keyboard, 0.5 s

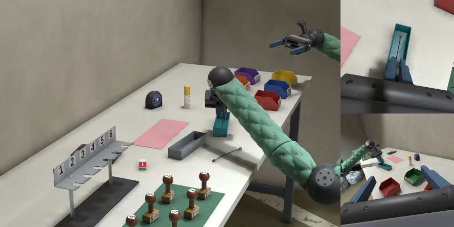R 479 535 2348, -80 10 -58, -59 -6 80, 110. L 187 683 1918, 9 81 58, 99 0 -15, 10. Camera 746, 0 33 94, 100 0 0

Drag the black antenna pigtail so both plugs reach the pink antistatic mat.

L> d4 f36 w27
